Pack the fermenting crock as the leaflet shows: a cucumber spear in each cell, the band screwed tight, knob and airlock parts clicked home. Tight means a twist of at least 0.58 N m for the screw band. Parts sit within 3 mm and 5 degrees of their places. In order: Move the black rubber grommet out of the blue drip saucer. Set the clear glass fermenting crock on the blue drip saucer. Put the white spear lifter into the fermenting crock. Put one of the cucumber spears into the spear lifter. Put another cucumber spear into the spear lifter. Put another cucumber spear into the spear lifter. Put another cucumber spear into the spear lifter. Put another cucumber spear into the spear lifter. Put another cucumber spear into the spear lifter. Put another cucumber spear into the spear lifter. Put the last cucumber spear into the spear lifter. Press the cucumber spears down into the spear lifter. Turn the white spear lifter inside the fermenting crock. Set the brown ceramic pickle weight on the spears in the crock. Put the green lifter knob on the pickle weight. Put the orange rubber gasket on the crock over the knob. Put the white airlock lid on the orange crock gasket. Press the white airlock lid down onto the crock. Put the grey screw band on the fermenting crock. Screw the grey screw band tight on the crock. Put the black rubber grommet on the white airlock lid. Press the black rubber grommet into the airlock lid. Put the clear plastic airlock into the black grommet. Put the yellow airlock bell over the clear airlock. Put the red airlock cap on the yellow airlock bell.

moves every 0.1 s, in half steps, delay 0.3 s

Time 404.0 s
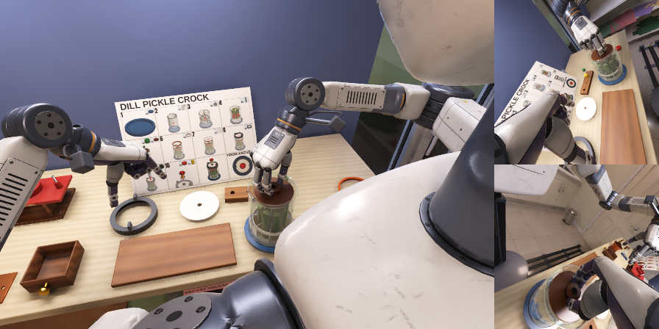C539 R512614366501600498424500434024t514524624i523564626m505562625r490543556l478542551e608575390 L438603356500600500430500428072t516512623i515395624m506456574r490460566l479461560e406588268

R498520500
R498518500
hold
hold
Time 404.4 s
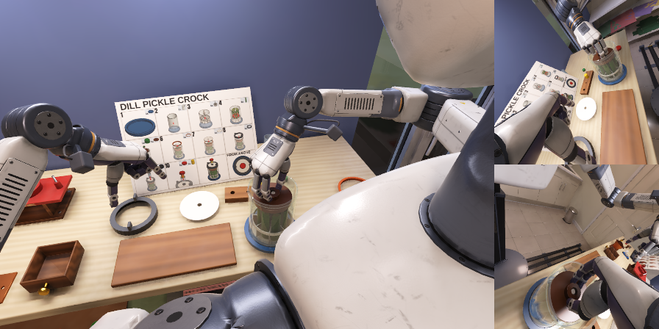C539 R512618366501600499425500434024t514524624i523564626m505562625r490543556l478542551e608577390 L438603356500600500430500428072t516512623i515395624m506456574r490460566l479461560e406588268

R500500500
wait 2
R500502500t502523494i498488496m501489496
Rt501508499i499496499m500496499
Rt500499500i500501500m500501500
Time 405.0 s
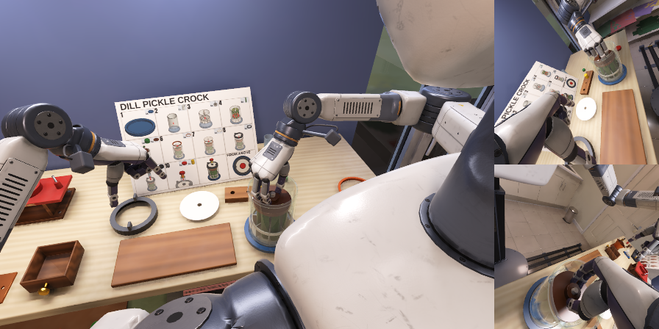C539 R511620365501600499425500434025t514523625i523564626m505562626r490543556l478542551e608578390 L438603356500600500430500428072t516512623i515395624m506456574r490460566l479461560e406588268

Rt500497500i500503500m499503500
Rt500496499i500505500m500505500
Ri500507500m500509500r500498504l500499504
Rt501499500i501507500m501509500r500499503l500499503
Rt501503500i501506500m502509500r500498506l501498506
R497498497i501504500r500499503l500500503
R497486497i500501500m501502500r500498507l501499505
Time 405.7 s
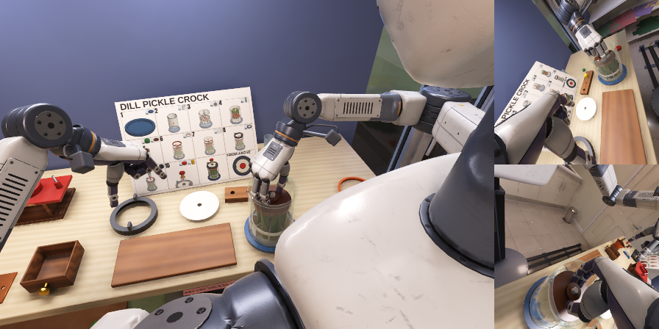C539 R512620366501600499425500434033t514519624i523568625m505566625r490543556l478541551e608578390 L438603356500600500430500428072t516512623i515395624m506456574r490460566l479461560e406588268

R498470501500502500500t501506499i500496499m500496499r500499504
R504446517500506500500t501512498i499492499m499492499r500501500l501500500
R512432542500514500500t502518496i499489498m499490497r500500497l501500497
R524438580500526500500t500496501i500501501m500502501r500500501l500500501
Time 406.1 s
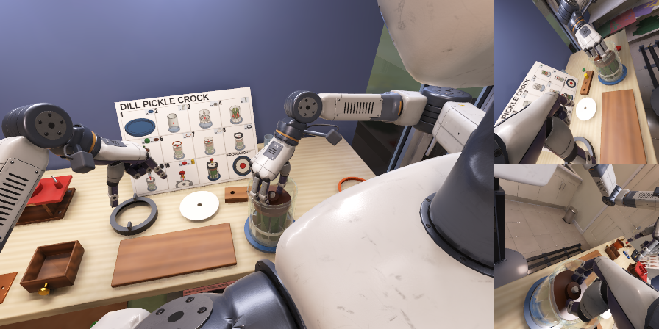C539 R512620366501600499424500434036t515522624i524573625m507573625r490541563l478540557e608577390 L438603356500600500430500428072t516512623i515395624m506456574r490460566l479461560e406588268

R534458611500536500500r500500502l500500502
R539492625500544500500r500500502l500500502e548484487
R537524626502546499500r500500501l500500501
R532564611502546499500
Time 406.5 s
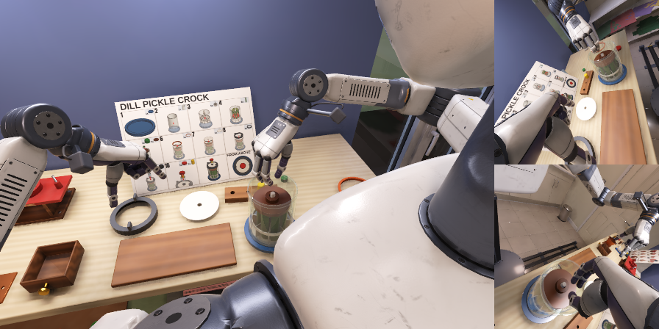C539 R514608373501600499419500442015t516535622i523565624m506565623r490540563l479539557e612572389 L438603356500600501430500428072t516512623i515395624m506456574r490460566l479461560e406588268

R528592595502544500500
R527610583502544500500
R526612578502542500500
R522606571502538500500e511530490
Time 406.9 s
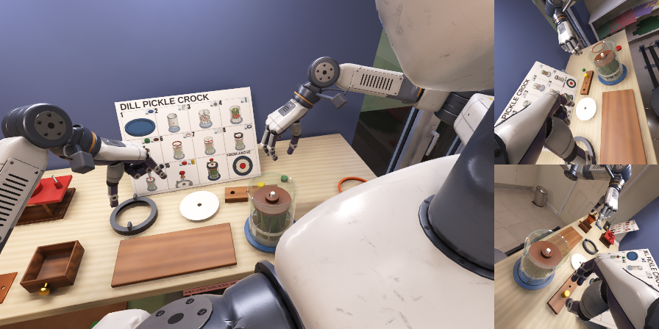C539 R521611398501600499405500469033t515523624i524570626m506571625r490540566l478539559e620572387 L438603356500600501430500428072t516512623i515395624m506456574r490460566l479461560e406589268

R518596562502532500500
R511574540502520500500
R504552516502510500500
R500526502
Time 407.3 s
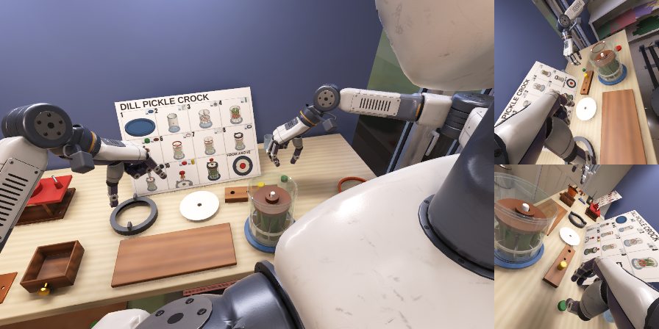C539 R526633414500600499400500497033t515523624i524570626m506571625r490540566l478539559e624580384 L438603356500600500430500428072t516512623i515395624m506456574r490460566l479461560e406589268

hold
hold
hold
hold
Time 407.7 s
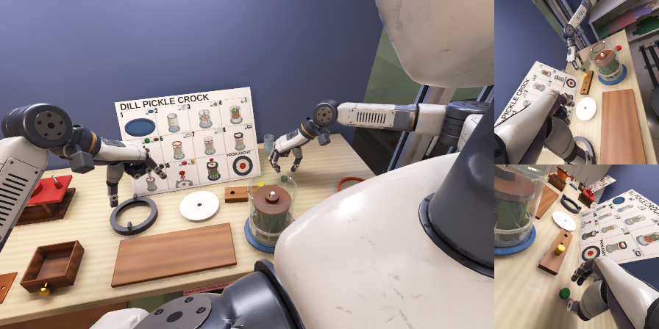C539 R528644419500600499400500507033t515523624i524570626m506571625r490540566l478539559e624584384 L438603356500600500430500428072t516512623i515395624m506456574r490460566l479461560e406588268

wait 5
R500510500
R500520502
R500534500
R500540500
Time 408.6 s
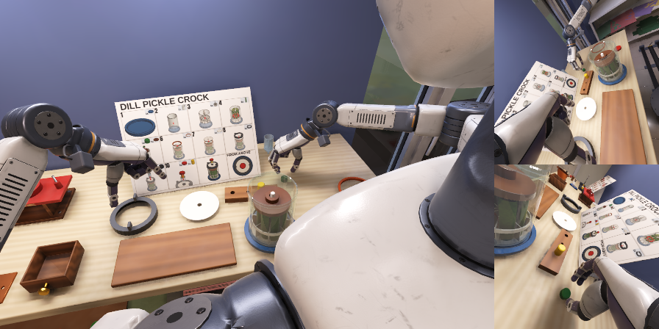C539 R527644419500600500400500507033t515523624i524570626m506571625r490540566l478539559e624584384 L438603356500600500430500428072t516512623i515395624m506456574r490460566l479461560e406588268

R500538500
R500528500
R500516500
hold
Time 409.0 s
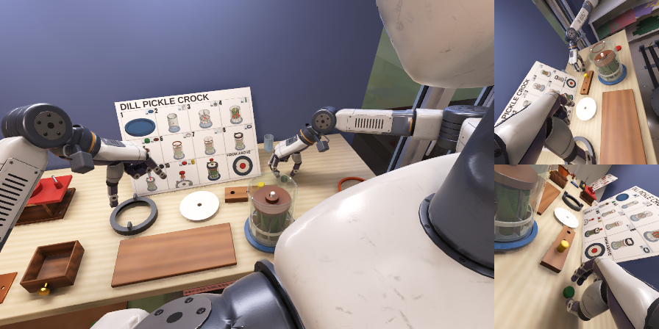C539 R528649419500600500400500507033t515523624i524570626m506571625r490540566l478539559e623586383 L438603356500600500430500428072t516512623i515395624m506456574r490460566l479461560e406588268

hold
hold
hold
hold
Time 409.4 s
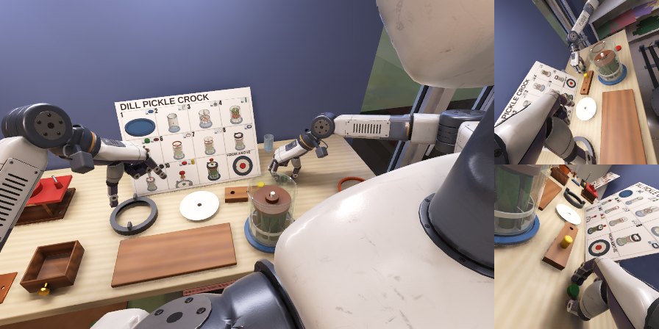C539 R527653419500600500400500507033t515523624i524570626m506571625r490540566l478539559e623588383 L438603356500600500430500428072t516512623i515395624m506456574r490460566l479461560e406588268

Ri500501500
Rt500503500i500497500m500498500
Rt500505500i500494500m500495500
hold
Rt500504500i500494500m500495500
Rt500504500i500494500m500495500
Rt500504500i500494500m500495500
Rt500499500m500495500
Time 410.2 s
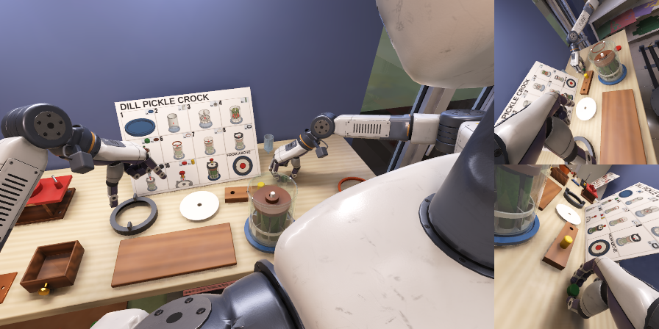C539 R527653419500600500400500507024t515527624i524565626m506566625r490540566l478539559e623588383 L438603356500600500430500428072t516512623i515395624m506456574r490460566l479461560e406588268

Rt500503499i500496499m500499499
Rt501517495i498491497m499493497r500500498l501500498
Rt503531488i497486494m499489494r500500497
Rt504535485i497483493m499485493l501500497
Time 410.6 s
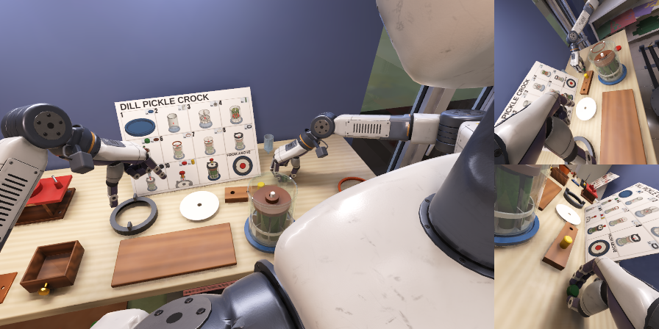C539 R527653419500600500400500507019t515527625i524561626m506562626r490540566l478539559e623588383 L438603356500600500430500428072t516512623i515395624m506456574r490460566l479461560e406588268

Rr500500497
R500498500i497482493m500484492r500500497l501500498
R500488500l500500498
R497472495r500500497l500500498
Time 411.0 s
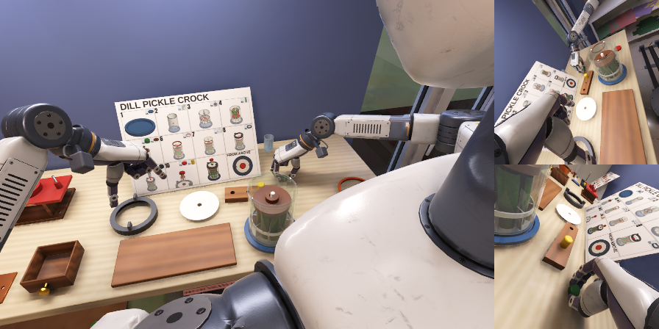C539 R528653419500600500400500507014t515532623i524560625m506561625r490540563l479539557e623588383 L438603356500600500430500428072t516512623i515395624m506456574r490460566l479461560e406588268

R494450484
R491430469r500501497l500501498e514464503
R488410456e516454504
R485398445
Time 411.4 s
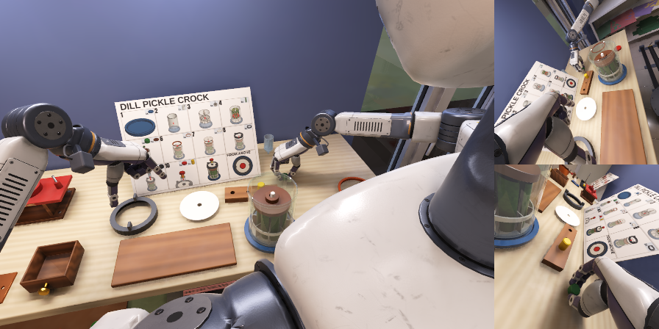C539 R527648417500600500400500507014t515532624i525560625m507561625r490540559l479539554e624586383 L438603356500600500430500428072t516512623i515395624m506456574r490460566l479461560e406588268

R482390440r499501498l500501498
R484388440
R482390438
R481396434t505532486r500502499l500501499e494452507
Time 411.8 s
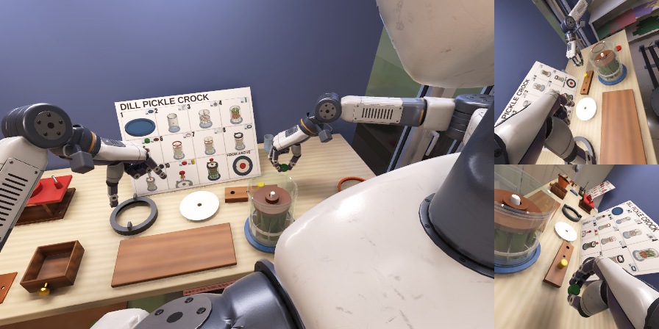C539 R525632409500600500400500507014t515532624i525560625m507561625r490541558l479540553e626580384 L438603356500600500430500428072t516512623i515395624m506456574r490460566l479461560e406588268

R476410420
R472434403
R470474388
R468504387
